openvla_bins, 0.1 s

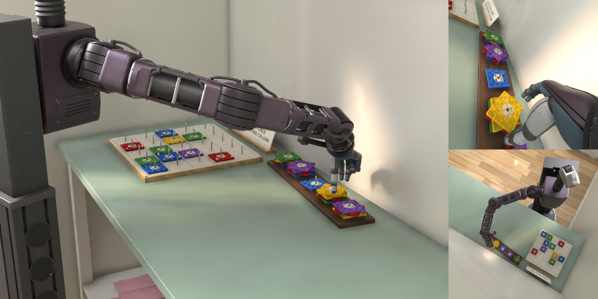R 278 79 1693, 1 94 34, 44 -31 84, 69, tips 12 -1 104, 20 80 105, 5 80 105, -9 34 55, -18 33 50. Base. Camera 717, -1 -94 -34

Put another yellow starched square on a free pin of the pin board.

128 128 129 128 128 128 218 128 128 128 128 128 128 128 128 128 128 128 128 128 128 128 128 128 128
